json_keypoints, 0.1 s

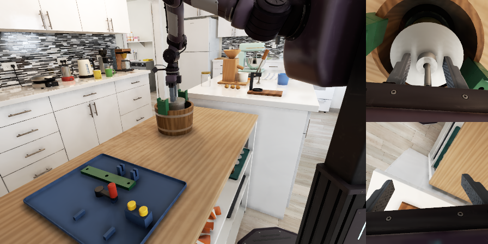R 374 -36 434, 0 0 -100, 0 100 0, 110. L 467 494 179, 0 0 -100, 98 -22 0, 52. Base. Camera -503 495 440, 92 -4 -38, -6 -100 -3
{"right": {"points": [374.3, -35.9, 553.6, 374.0, -101.1, 433.7, 374.0, 28.9, 433.6]}, "left": {"points": [467.0, 493.3, 299.4, 502.3, 486.1, 179.4, 431.9, 501.6, 179.4]}, "base": [0.0, 0.0, 0.000]}

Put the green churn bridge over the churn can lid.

{"right": {"points": [374.1, -36.4, 553.7, 373.9, -101.5, 433.7, 373.9, 28.5, 433.7]}, "left": {"points": [466.2, 493.7, 311.5, 501.8, 486.5, 191.5, 430.9, 502.1, 191.5]}, "base": [0.0, -0.1, 0.000]}
